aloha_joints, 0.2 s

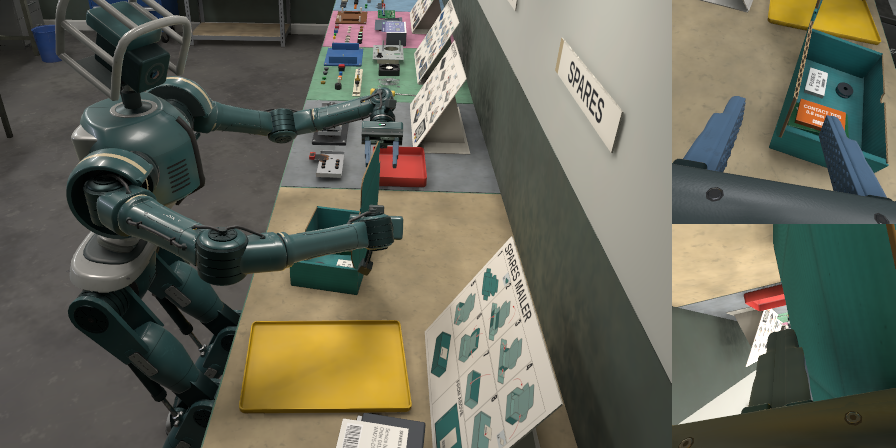R joints 90 36 -97 69 -27 59 -80, 568 -68 190, -2 88 -47, -100 -2 1, 0. L joints 61 35 -28 56 -73 98 -74, 576 229 192, 1 -88 -47, -100 -1 0, 60. Torso joints 349. Base. Camera 575 -1247 944, -7 84 -54, 100 8 0
[1.058, 0.608, -0.486, 0.976, -1.281, 1.710, -1.292, 0.54, 1.569, 0.635, -1.690, 1.212, -0.466, 1.030, -1.388, 0.00, 0.349, 0.000, 0.000, 0.000]

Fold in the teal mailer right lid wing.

[1.198, 0.548, -0.531, 0.694, -1.325, 1.779, -1.434, 0.54, 1.568, 0.635, -1.689, 1.214, -0.466, 1.026, -1.390, 0.00, 0.349, 0.000, 0.000, 0.000]
